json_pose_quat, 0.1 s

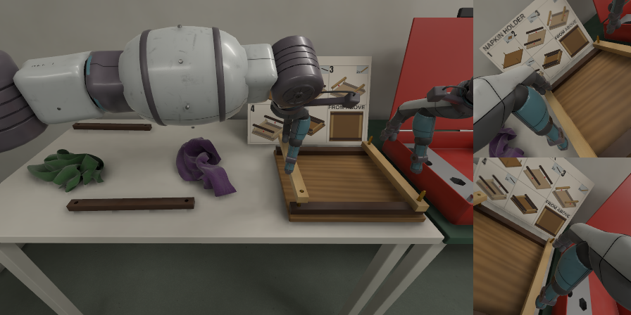R 751 -419 115, 1 0 -100, 100 -6 1, 119, tips 22 -12 152, 30 128 154, 6 128 155. L 752 -138 108, 0 0 -100, -98 22 0, 116, tips 21 10 153, 30 -126 155, 6 -126 154. Base. Head 0 35. Camera 269 0 431, 81 0 -58, 0 -100 0
{"right": {"position": [0.751, -0.419, 0.115], "rotation": [0.003, 0.729, 0.685, 0.003], "gripper": 0.119, "thumb": [0.022, -0.012, 0.152], "index": [0.030, 0.128, 0.154], "middle": [0.006, 0.128, 0.155]}, "left": {"position": [0.752, -0.138, 0.108], "rotation": [0.003, 0.624, -0.781, 0.000], "gripper": 0.116, "thumb": [0.021, 0.010, 0.153], "index": [0.030, -0.126, 0.155], "middle": [0.006, -0.126, 0.154]}, "base": [0.000, 0.000, 0.000], "head": [-0.001, 0.619]}

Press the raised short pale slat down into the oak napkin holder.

{"right": {"position": [0.750, -0.419, 0.114], "thumb": [0.021, -0.012, 0.153]}, "left": {"rotation": [0.000, 0.680, -0.733, -0.004]}, "head": [0.001, 0.619]}
